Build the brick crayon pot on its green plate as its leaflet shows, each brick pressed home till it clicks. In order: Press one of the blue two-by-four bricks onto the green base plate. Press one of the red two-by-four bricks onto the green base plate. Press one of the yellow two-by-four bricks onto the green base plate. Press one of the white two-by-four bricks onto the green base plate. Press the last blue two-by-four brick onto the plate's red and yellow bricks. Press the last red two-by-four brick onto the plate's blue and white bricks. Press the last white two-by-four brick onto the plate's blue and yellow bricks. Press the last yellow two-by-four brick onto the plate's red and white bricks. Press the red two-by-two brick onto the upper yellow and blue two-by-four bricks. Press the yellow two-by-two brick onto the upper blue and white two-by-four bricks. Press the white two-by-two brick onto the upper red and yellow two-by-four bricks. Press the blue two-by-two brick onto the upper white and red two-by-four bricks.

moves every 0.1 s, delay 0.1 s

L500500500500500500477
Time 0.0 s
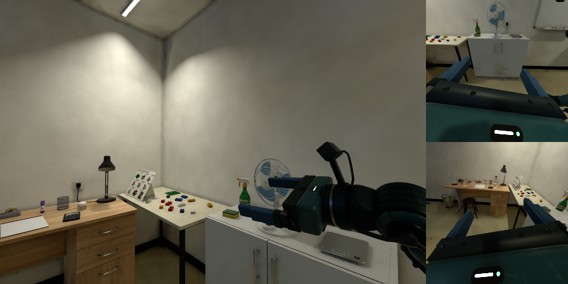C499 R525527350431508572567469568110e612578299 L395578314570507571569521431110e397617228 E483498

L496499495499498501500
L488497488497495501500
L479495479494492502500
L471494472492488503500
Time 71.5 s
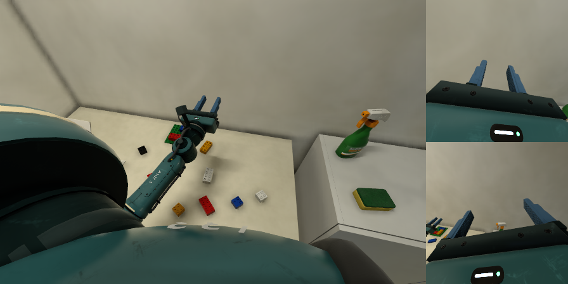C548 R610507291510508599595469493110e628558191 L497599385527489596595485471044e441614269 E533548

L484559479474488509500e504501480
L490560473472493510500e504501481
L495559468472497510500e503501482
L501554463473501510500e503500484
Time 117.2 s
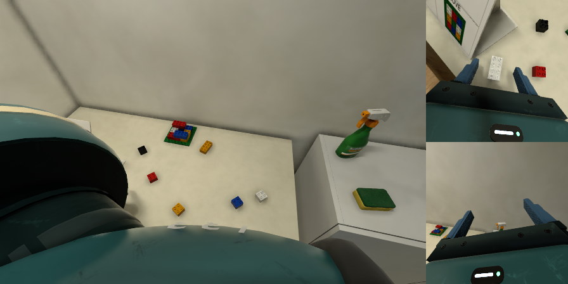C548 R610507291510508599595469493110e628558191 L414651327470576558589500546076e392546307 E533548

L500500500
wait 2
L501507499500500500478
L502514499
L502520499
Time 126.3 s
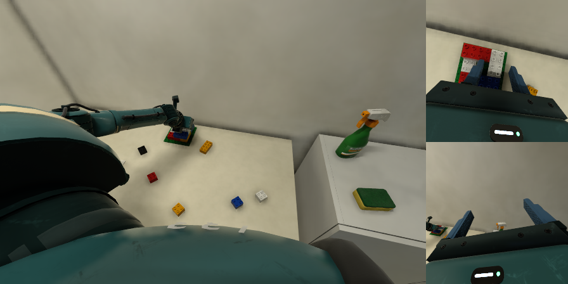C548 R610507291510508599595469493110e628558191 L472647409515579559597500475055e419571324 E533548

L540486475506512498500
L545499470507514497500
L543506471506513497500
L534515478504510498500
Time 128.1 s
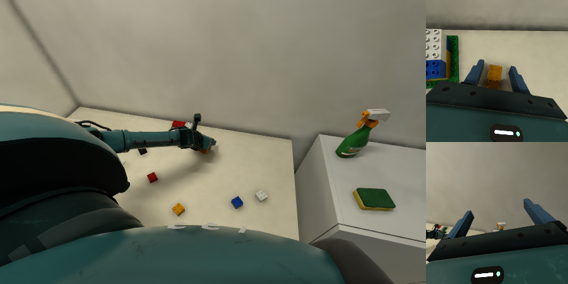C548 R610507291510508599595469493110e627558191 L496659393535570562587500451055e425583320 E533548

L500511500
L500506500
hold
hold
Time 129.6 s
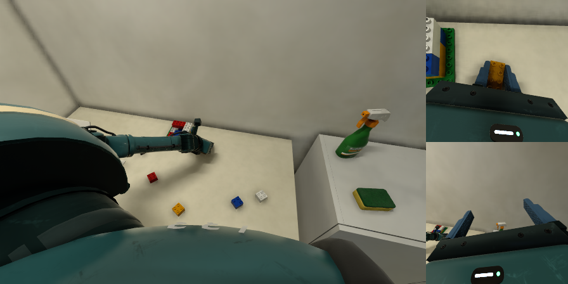C548 R610507291510508599595469493110e628558191 L496662393535570562587500451030e426585319 E533548

L499480500
L497466501
L495458501499499501500
L490453502497497502500
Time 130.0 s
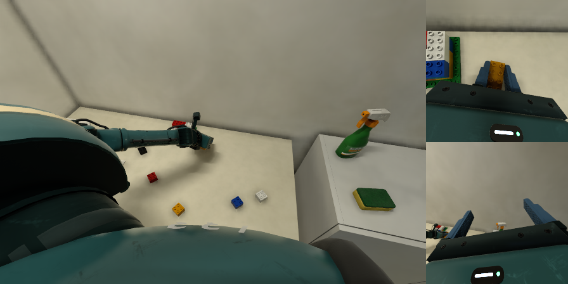C548 R610507291510508599595469493110e628558191 L495650393534571562587500451030e420578321 E533548

L483453502495495502500
L474456505494494502500
L466463508495493503500
L459474515497492502500
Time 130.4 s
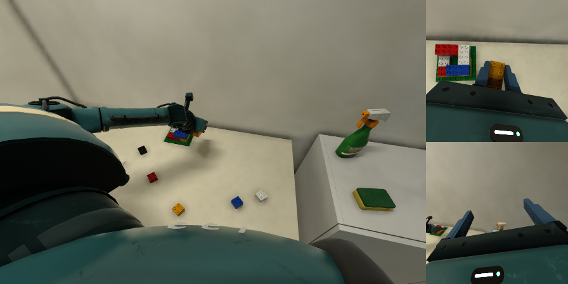C548 R610507291510508599595469493110e627558191 L485632395527576559591500459030e412565323 E533548

L456486520498491501500
L455501525501491500500
L458514526503492499500
L461524526505493498500
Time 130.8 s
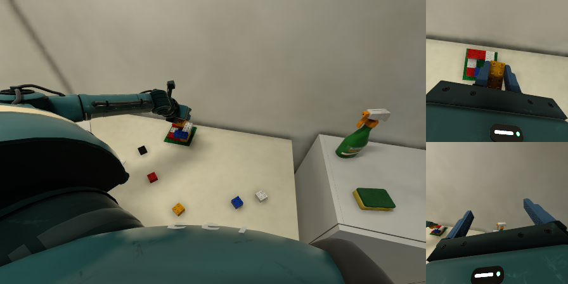C548 R610507291510508599595469493110e628558191 L467631404519576562595500470030e407560321 E533548

L466527525506494498500
L474528520505496499500
L481527514504497499500
L489522508
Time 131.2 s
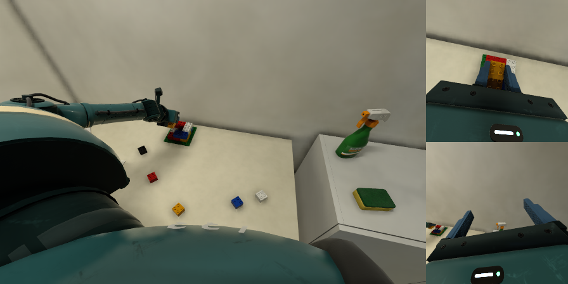C548 R610507291510508599595469493110e628558191 L456642412517571568597500476030e410566321 E533548

L495517504501499500500
L498509502
hold
hold
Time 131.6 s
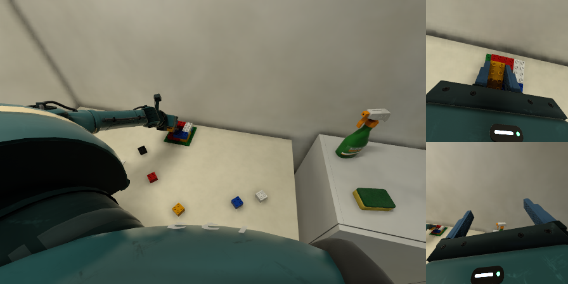C548 R610507291510508599595469493110e628558191 L454647413516571569597500477030e412569321 E533548

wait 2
L499501499
L498503499
L498507499
L500510500
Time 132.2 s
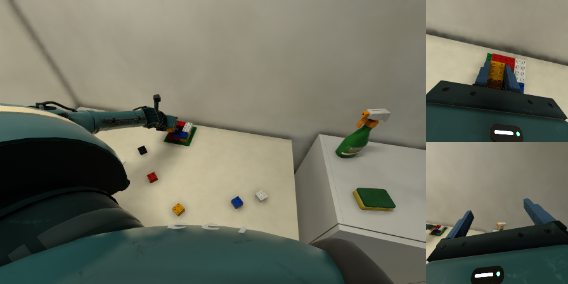C548 R610507291510508599595469493110e628558191 L454648413516571569597500477030e412569321 E533548

L500512500
L500513500
L501512500
L502508501
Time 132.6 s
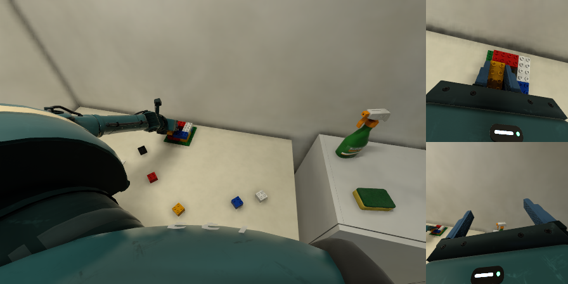C548 R610507291510508599595469493110e628558191 L454653413516571569597500477030e415573321 E533548

L501505501
L500503500501500500500
L500503500
L500504500
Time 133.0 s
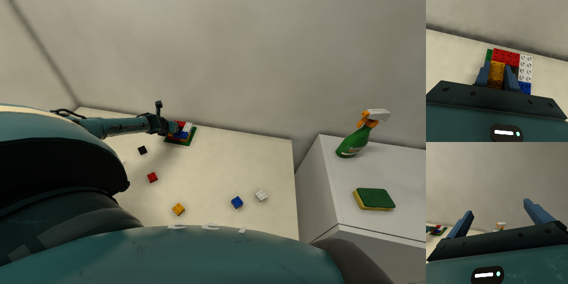C548 R610507291510508599595469493110e628558192 L454655414516570570597500477030e416574321 E533548

L501510500499500500500
L501516500498500501500
L500521499498500501500
L500525499
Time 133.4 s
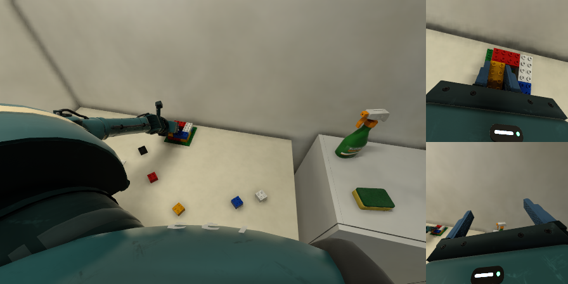C548 R610507291510507599595470493110e627558193 L454655415517570570597499477030e417575323 E533548

L500526498500500501500
L500526498501500500500
L500525497501500500500
L500524497500500500500
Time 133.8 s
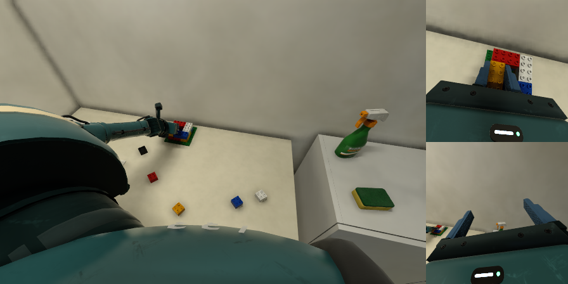C548 R610507291510507599595470493110e627559193 L454655416518565574597499477030e417578320 E533548

L500516497500500500500
L500508497
L500507497
L500506497
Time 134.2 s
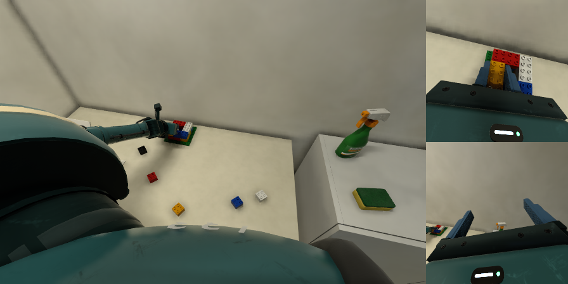C548 R610507291510508599595469493110e628558192 L454655414518564575597499477030e415579317 E533548

L500506497499500501500
hold
hold
L501502498495500501500
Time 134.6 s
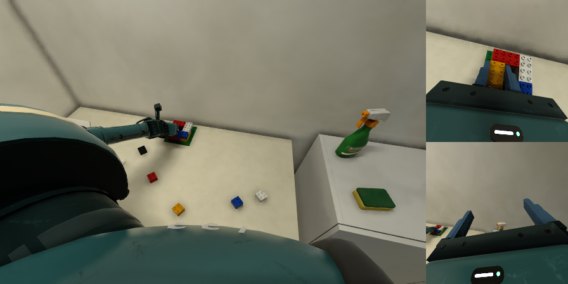C548 R610507291510508599595469493110e627558192 L454655414518564575597500477030e416579317 E533548

L501497498492500502500
L500493499493500502500
L499490500
hold
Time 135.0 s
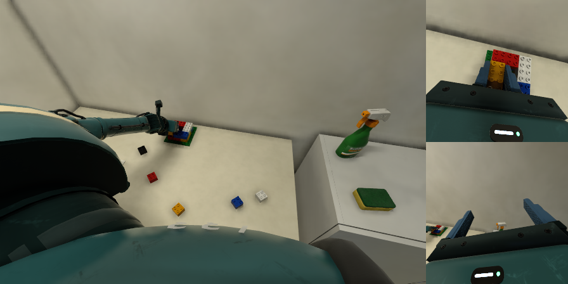C548 R610507291510508599595469493110e627558191 L454653413516570569597500478030e415573320 E533548

L500499500
hold
hold
hold
hold
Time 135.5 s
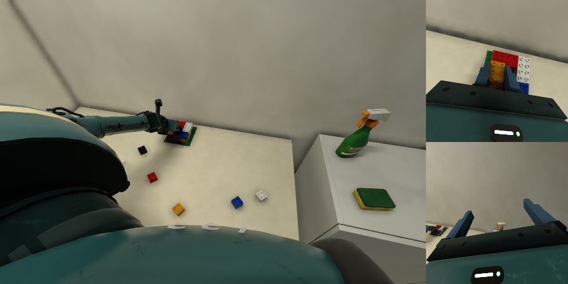C548 R610507291510508599595469493110e628558192 L454653413516570569597500478030e415573321 E533548

L499501500
hold
hold
hold
L501497499502500500500
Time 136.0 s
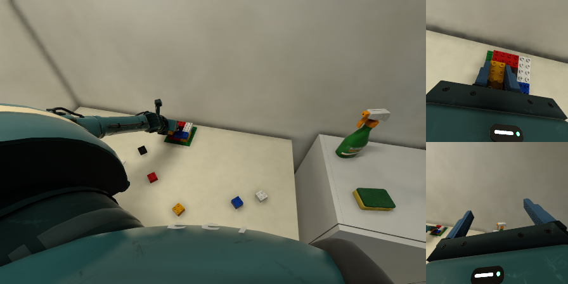C548 R610507291510508599595469493110e628558191 L454653413516570569597500478030e415573320 E533548

L501493499505500499500
L500491499506500499500
L499491499506500499500
L500497499504500499500
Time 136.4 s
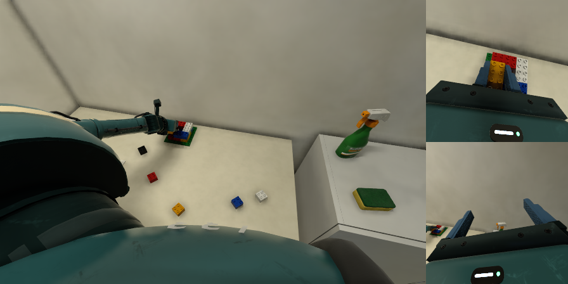C548 R610507291510508599595469493110e628558191 L454649413517565574597500478030e412574317 E533548

L500504500
L501510500
L500512500
L500510500
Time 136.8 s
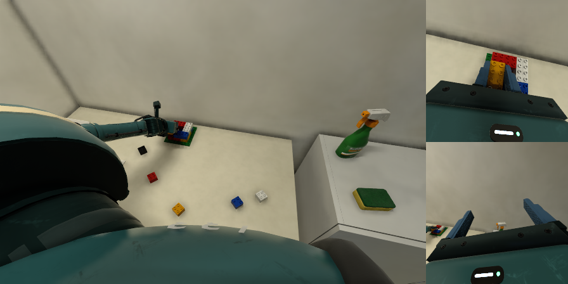C548 R610507291510508599595469493110e628558191 L454652413517563575597500477030e413577316 E533548

L500506501
hold
L501501500
hold
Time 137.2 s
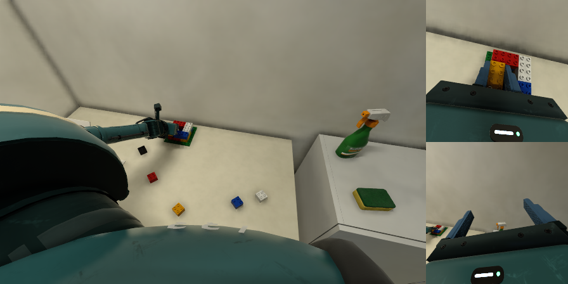C548 R610507291510508599595469493110e628558191 L454654413517563575597500478030e414578317 E533548

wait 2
L501501500
L502501501
L502501501
L501501500
L500502499
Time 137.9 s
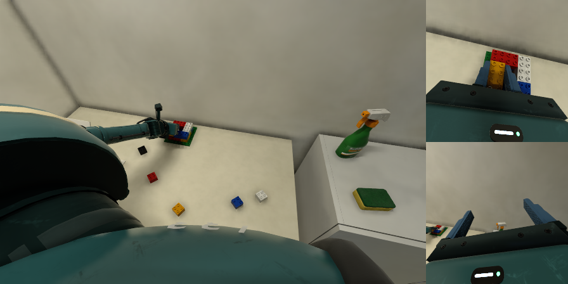C548 R610507291510508599595469493110e628558191 L455654413517563575597500478030e415579317 E533548

L500503500
L500504500
L500504500
L500509500499500500500
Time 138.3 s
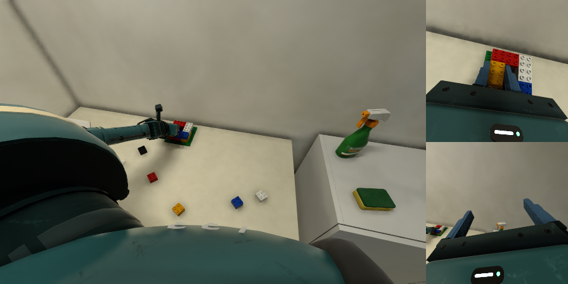C548 R610507291510508599595469493110e627558192 L455655414517563575597500478030e416580317 E533548

L500515500498500500500
L500520499
L500524499
L500523498501500501500
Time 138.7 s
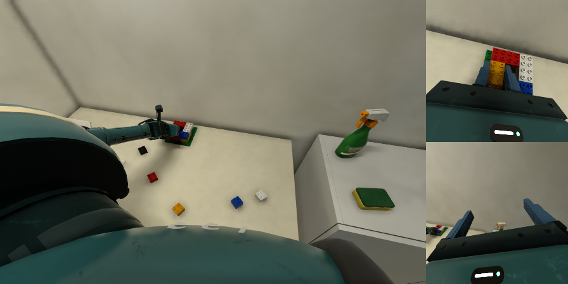C548 R610507291510507599595470493110e627558193 L455656415518563575597499478030e417580319 E533548

L500523498503500500500
L500523498504501501500
L500522498504501502500
L499515498503501502500
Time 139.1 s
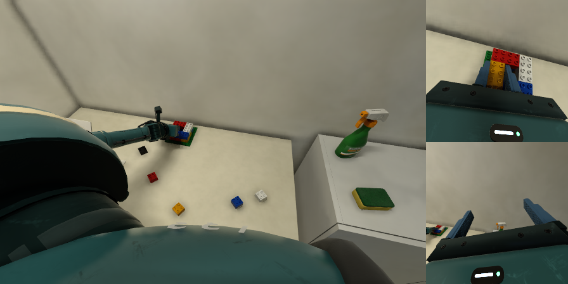C548 R610508291510507599595470493110e627559193 L455656415519560578598497479030e417584316 E533548

L500508498503501503500
L500506498
L500506498
hold
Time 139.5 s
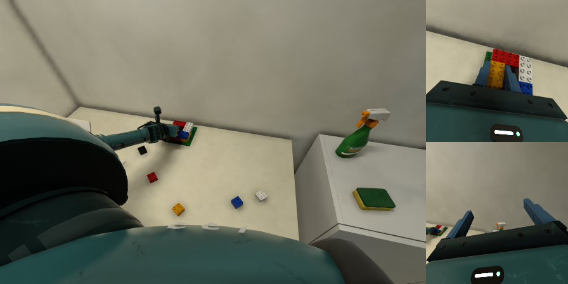C548 R610507291510508599595469493110e628558192 L455655414519558579598498479030e416584313 E533548

hold
L500504498501501502515
L499502498500501502514
L499501499
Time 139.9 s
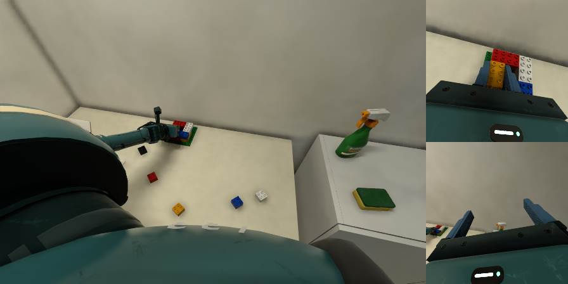C548 R610507291510508599595469493110e627558192 L455655414519558579598498478034e416584313 E533548

hold
hold
hold
hold
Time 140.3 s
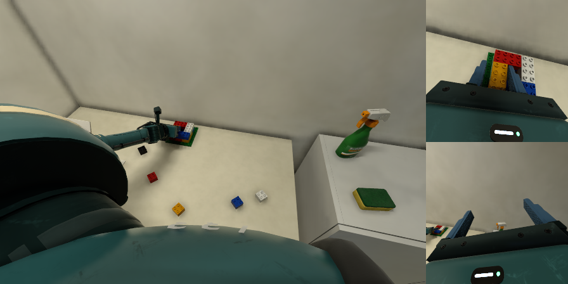C548 R610507291510508599595469493110e628558192 L455655413519559579597499478044e416584313 E533548

hold
L500491500500500501511
L500480498500499501500
L497468490500496500500
L495467478499492500500
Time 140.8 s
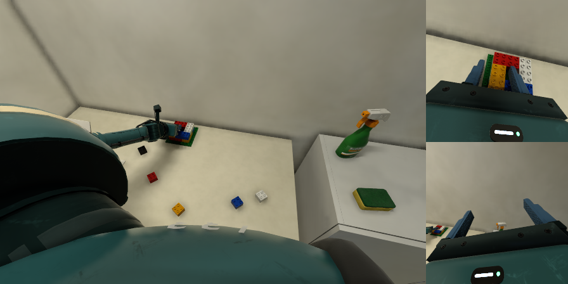C548 R610507291510508599595469493110e628558191 L455650412517559579598500479055e411579313 E533548

L491474466498487501500
L490487457497483501500
L488495452496481500500
L488498450496481500500
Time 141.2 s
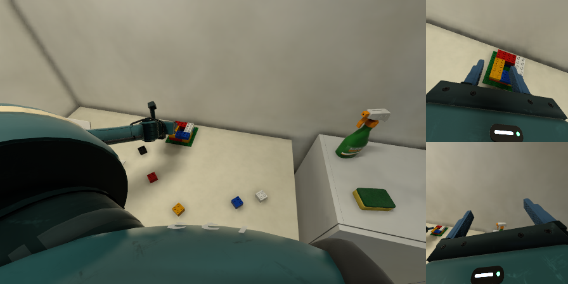C548 R610507291510508599595469493110e628558191 L451641397501561579600500498055e401572308 E533548

L487500449495482500500
L487502449495482499500
L487503449494481499500
L487505448494481499500
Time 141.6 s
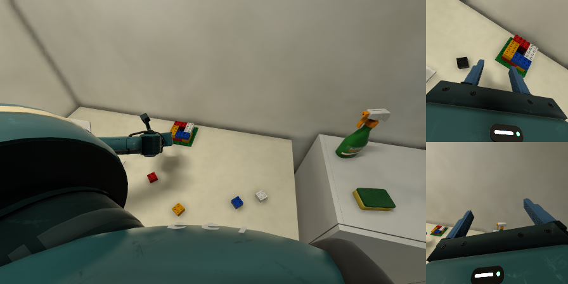C548 R610507291510508599595469493110e628558192 L446641376483566573597499523055e397569304 E533548

L487507449493482498500e495504489
L487510450493483498500e495505488
L489515458494485498500
L492520469496489498500
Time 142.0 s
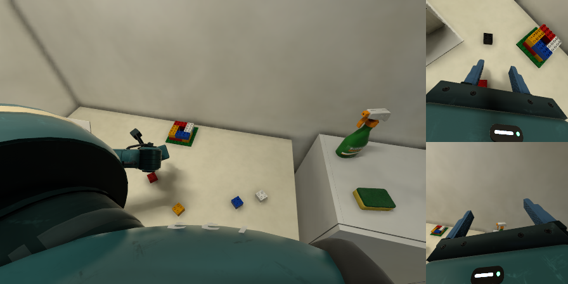C548 R610507291510508599595469493110e628558192 L442643356468573560589500546055e395571300 E533548

L495521482498493499500
L498517492
L500510498
hold
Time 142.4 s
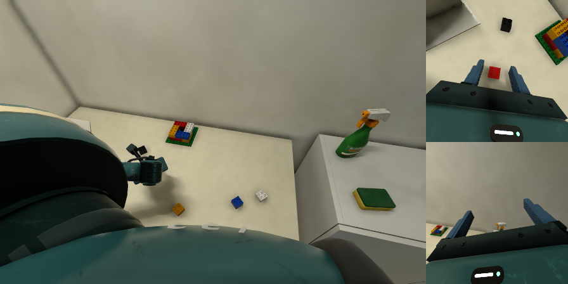C548 R610507291510508599595469493110e628558192 L440651349465575556584500554055e396575297 E533548

hold
hold
hold
L500508500
L500515500499499500500
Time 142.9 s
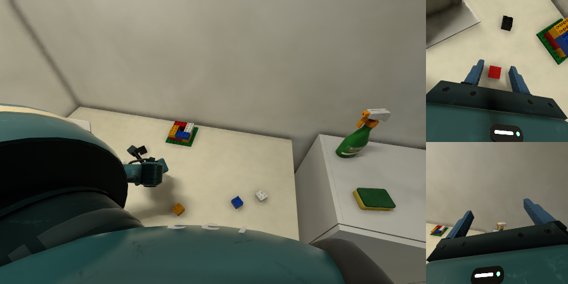C548 R610507291510508599595469493110e628558192 L440651349465575556584500554055e397576296 E533548

L500522500
L501522501
L500519500
L500512500
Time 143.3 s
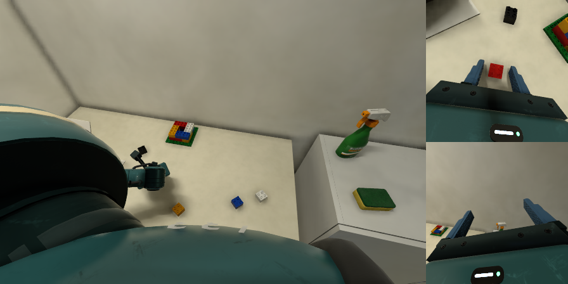C548 R610507291510508599595469493110e628558192 L440660349464576555584501554055e400582294 E533548

L500506500
hold
hold
hold
